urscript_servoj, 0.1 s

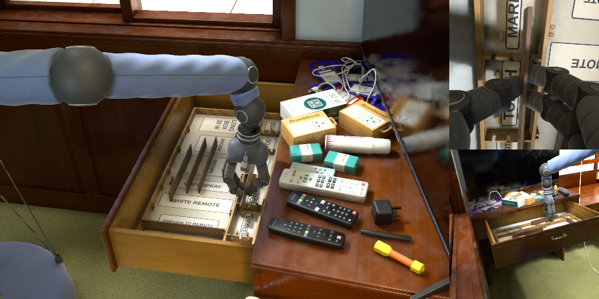R joints 100 25 -124 71 -67 23 -25, 918 -239 749, -9 2 -100, -95 30 9, 0, tips 0 -11 175, 15 9 177, -15 9 177. Torso joints 594. Base. Camera 808 -1457 1823, 4 79 -61, 99 -10 -7
servoj([1.7495, 0.4284, -2.1697, 1.2371, -1.1623, 0.3928, -0.4422])
rq_move(255)
set_thumb([0.000, -0.011, 0.175])
set_index([0.015, 0.009, 0.177])
set_middle([-0.015, 0.009, 0.177])
set_torso([0.594])
set_base([0.000, 0.000, 0.0000])

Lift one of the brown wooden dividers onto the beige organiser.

servoj([1.7451, 0.4286, -2.1694, 1.2366, -1.1587, 0.3890, -0.4417])
set_thumb([0.000, 0.025, 0.151])
set_index([0.015, -0.019, 0.161])
set_middle([-0.015, -0.021, 0.161])
set_base([0.000, 0.000, 0.0001])
